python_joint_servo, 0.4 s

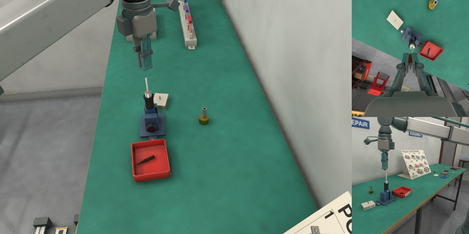R joints 36 96 224 223 0 -96 -160, 776 -536 212, 0 0 -100, -83 -55 0, 7. Torso joints 659. Camera 149 -584 604, 73 -2 -68, -7 -100 -5
arm.servo_j([0.635, 1.671, 0.224, 0.223, -0.002, -1.671, -2.792])
arm.gripper.move(0.007)
torso.move(0.659)

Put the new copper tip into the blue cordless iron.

arm.servo_j([0.640, 1.658, 0.219, 0.218, -0.002, -1.658, -2.788])
arm.gripper.move(0.000)
